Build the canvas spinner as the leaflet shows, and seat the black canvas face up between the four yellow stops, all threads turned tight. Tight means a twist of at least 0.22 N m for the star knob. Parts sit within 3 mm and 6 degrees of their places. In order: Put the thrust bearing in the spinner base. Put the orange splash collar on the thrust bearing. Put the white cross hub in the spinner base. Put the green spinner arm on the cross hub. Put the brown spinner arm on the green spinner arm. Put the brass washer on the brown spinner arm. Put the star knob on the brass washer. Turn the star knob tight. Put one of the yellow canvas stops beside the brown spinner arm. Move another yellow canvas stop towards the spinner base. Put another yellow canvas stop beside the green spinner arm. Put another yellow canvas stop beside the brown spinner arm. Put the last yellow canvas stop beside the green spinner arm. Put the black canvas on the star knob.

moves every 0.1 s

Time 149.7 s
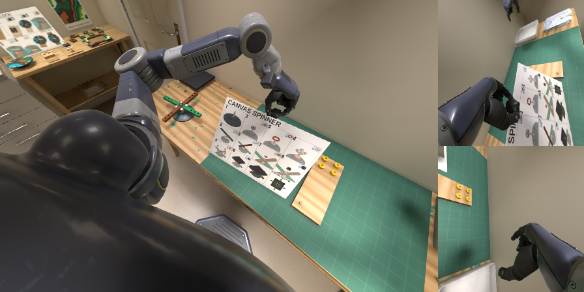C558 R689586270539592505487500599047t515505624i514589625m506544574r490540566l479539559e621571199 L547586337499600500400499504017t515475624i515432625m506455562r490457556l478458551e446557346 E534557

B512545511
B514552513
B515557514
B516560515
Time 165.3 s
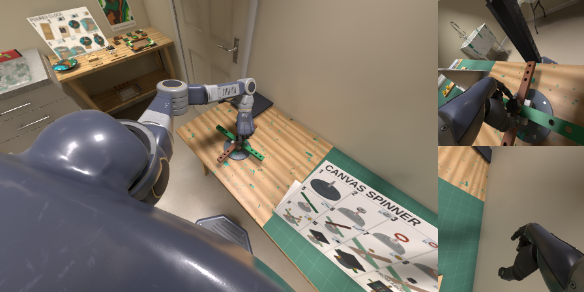C558 R689586269540592505487500599047t515505624i514589625m506544574r490540566l479539559e622571197 L525646353499600502484498599027t515483625i516425625m507456568r490459560l478460554e464577343 E534557

L499499500500441499500m500500506r500501503e443513491
L499499500500441499500m499500504r500500502l500500502
L499499500500443499500m499500503r500500502e447508482
L499499500501446499500r500500502
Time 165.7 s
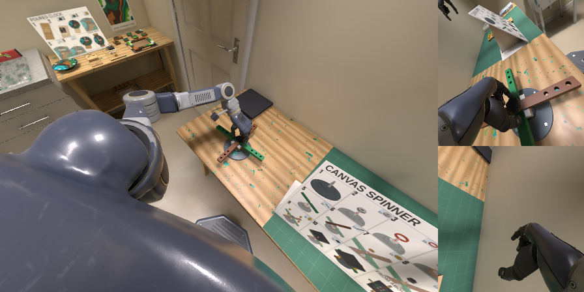C558 R689586269540592505487500599047t515505624i514589625m506544574r490540566l479539559e623571197 L526646354498600501414498550028t515483625i515424625m506457573r490459563l478460557e440582338 E534557

L499499499501451498500m500500501r500500502l501500502e463497485
L500499499501457498500r500500502
L499499499500462499500r500500502e482492493
L499500499500464499500l500500501e490511489
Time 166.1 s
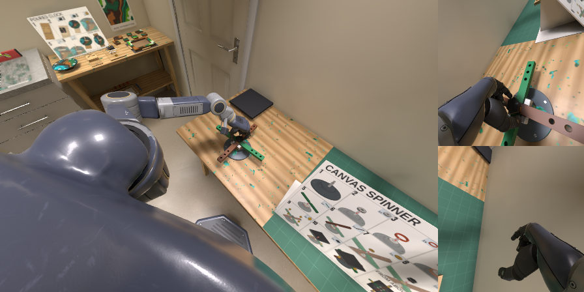C558 R689586270540592505487500599047t515505624i514589625m506544574r490540566l479539559e623571197 L526646354499600501401499488028t515483625i515424625m506457574r490459565l479460558e427579333 E534557

L499500499500464499500r500501501e494530483
L500499499500462500500r500501501l500501501
L499499499500460500500
L499499500501454500500
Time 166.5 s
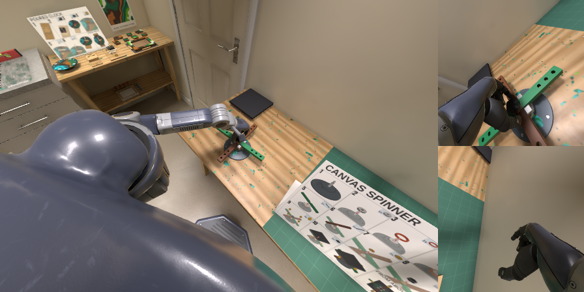C558 R689586270540592505487500599047t515505624i514589625m506544574r490540566l479539559e623571197 L526646354500600500424500435028t515483625i515424625m506457574r490460566l478461559e427592326 E534557

L499500501501448500500
L499500501500445500500e545536494
L498500500500442500500
L498501499500441501500e560516505
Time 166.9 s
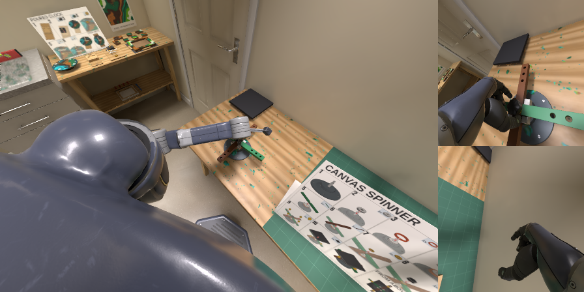C558 R689586270540592505487500599047t515505624i514589625m506544574r490540566l479539559e623571198 L526646354502600500500500400028t515483625i515424625m506457574r490460566l478461559e444608322 E534557

L498501498500445501500e557506508
L498500498500466501500
L498501497
L498500498500498501500
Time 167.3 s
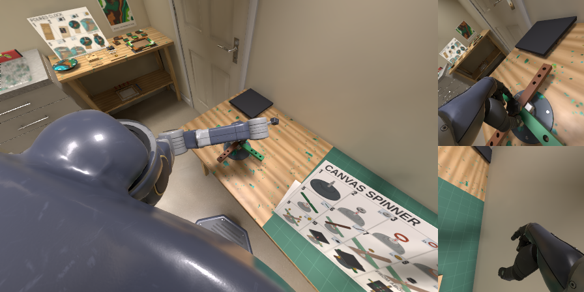C558 R689586270540592505487500599047t515505624i514589625m506544574r490540566l479539559e622571197 L525646354501600501540500408028t515483625i515424625m506457574r490460566l478461559e458610324 E534557

L498500499
hold
Lt500495500i500504500
L499500499500501500500i500505500
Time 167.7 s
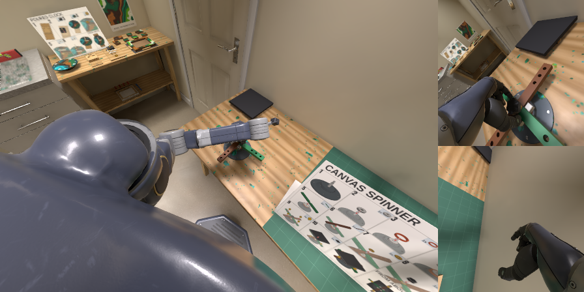C558 R689586269540592505487500599047t515505624i514589625m506544574r490540566l479539559e622571197 L526646354500600501540501408025t515481625i515426625m506457574r490460566l478461559e459610324 E534557

L498500499500502500500t500495500
L498500500499503500500t500495500i500504500
L499499500500503500500t500496500i500504500
L499499500500503500500t500499500i500501500
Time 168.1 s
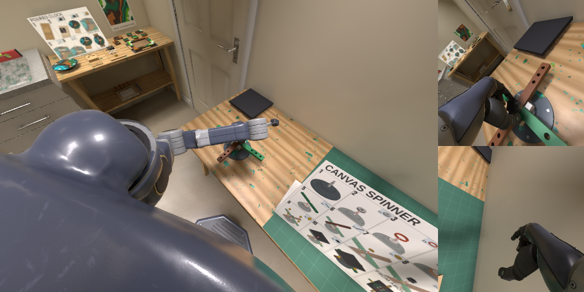C558 R689586270540592505487500599047t515505624i514589625m506544574r490540566l479539559e623571197 L526646354500600501536501407020t515478625i515429625m506457574r490460566l478461559e458610324 E534557

L499500500500506500500t500493499i501506499m500500499r500500499
L499500500500518500500t501487497i502512497m500500497r500500497l501500497e482496502
L498499500500531500500t501482495i502516496
L498499500500544500500m500500497r500500497e455487500
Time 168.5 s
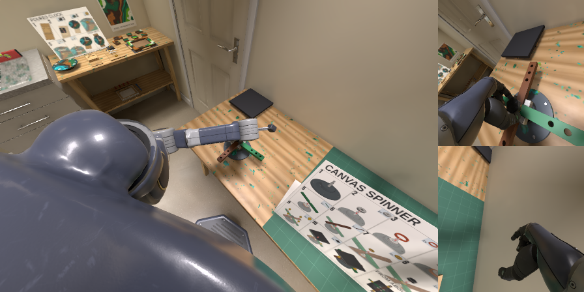C558 R689586270540592505487500599047t515505624i514589625m506544574r490540566l479539559e622571198 L526646354500600500501500400017t516475624i516431625m506457571r490460563l479461557e450609324 E534557

L499499500500554500500t500483496i502516496m500500497r500500497l501499497
L499499500500558500500m500500497e448469502
L499499500500557499500m500500497r500500497
L499499499500549499500m500500497r500499497l500500498e470457512
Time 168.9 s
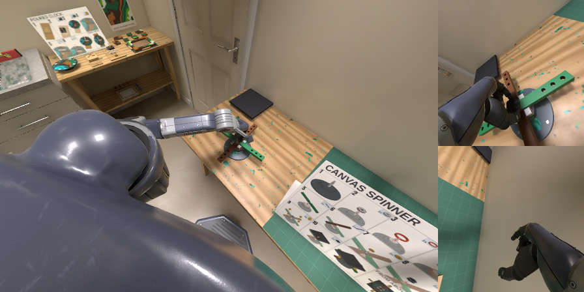C558 R689586270540592505487500599047t515505624i514589625m506544574r490540566l479539559e623571198 L526646354499600501426500433017t516475624i516431625m506457567r490460560l479460554e430596325 E534557

L499499499500541499500
L499499500499537499500i502517496m500500497r500499497l500500498
L499499500499535500500
L499499500500534500500
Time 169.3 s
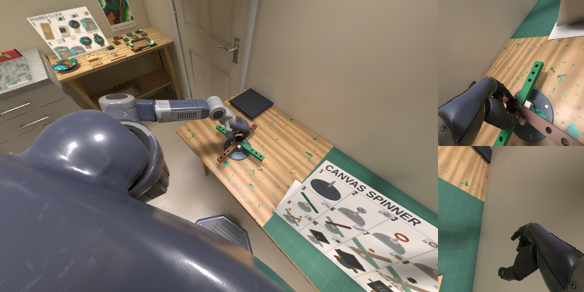C558 R689586270540592505487500599047t515505624i514589625m506544574r490540566l479539559e623571197 L526646354499600501402499483016t516475624i515430625m506457564r490459557l479460552e425580332 E534557

L499499500500534499500m500499499r499499499l500499499
L500499500500537499500e517514504
L500499500500542500500t499485496i502516496m500499499r500498499e527521506
L499500499499546500500
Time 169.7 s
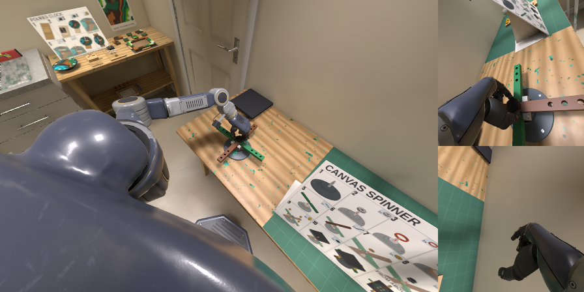C558 R689586269540592505487500599047t515505624i514589625m506544574r490540566l479539559e623571197 L526646354500600501409500541017t516475624i515430625m506456563r490458556l478459551e432584334 E534557

L499500499499552501500t499486496m500499499l500499500
L499500499500557501500i502515496e556489522
L499500499500558500500
L499499499500558500500i502516496e561480514
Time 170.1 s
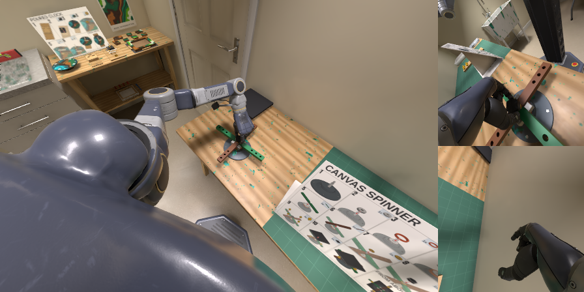C558 R689586269540592505487500599047t515505624i514589625m506544574r490540566l479539559e622571197 L525646353501600500471500596018t516475624i515431625m506455562r490457556l478458551e454582341 E534557

L499499499501558501500t500484496i502517496
L499499499501559501500e557484502
L498500499500559500500t500483496
L498499499500556500500e536487497
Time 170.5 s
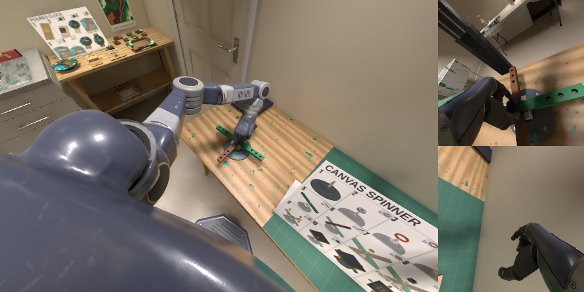C558 R689586269540592505487500599047t515505624i514589625m506544574r490540566l479539559e622571197 L525646353501600500556500583018t516476624i515432625m506455562r490457556l478458551e476574343 E534557

L498499499501536501500t500484496i502515496
L498500499501513501500t500485496i502513496
Lt500486497i502512497
hold
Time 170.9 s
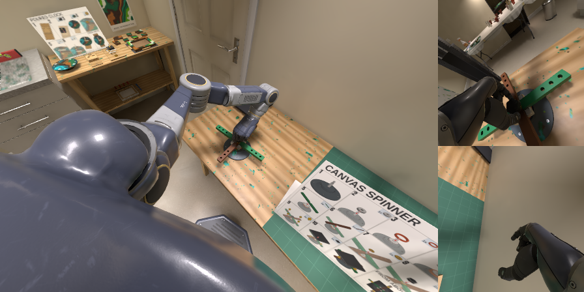C558 R689586269540592505487500599047t515505624i514589625m506544574r490540566l479539559e622571197 L525646353500600500573500569018t516477625i515432625m506455562r490457556l478458551e481572342 E534557

Lt500488498i501510498
L499499499500497499500t500495499i500504499
L499499499500492499500t500501500i500499500
L499500499500481500500t500502500i500498500
